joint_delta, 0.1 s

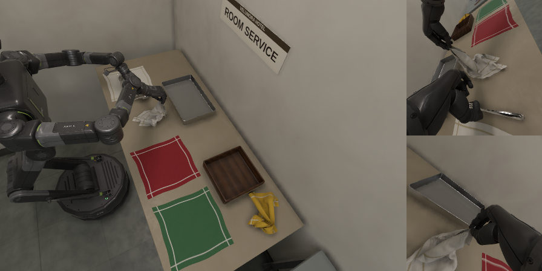R joints 90 21 -95 83 44 -66 74, 625 -48 967, 16 0 -99, 99 0 16, 0, tips 14 48 121, 21 57 126, 3 56 125, -13 51 122, -28 53 110. L joints 56 39 -53 93 74 -67 -20, 514 132 900, 0 0 -100, -49 87 0, 20, tips 16 -23 106, 17 -72 108, 7 -43 74, -10 -40 66, -22 -39 60. Torso joints 306. Base. Camera 403 -901 1875, 31 47 -82, 89 -45 8

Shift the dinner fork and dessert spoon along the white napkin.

R470482491446476540501500t505521489i499482493m501492496r500500500l500501500 L500500500500500500500499t500500500i500500500m500500500r500500500l500500500 B500500500
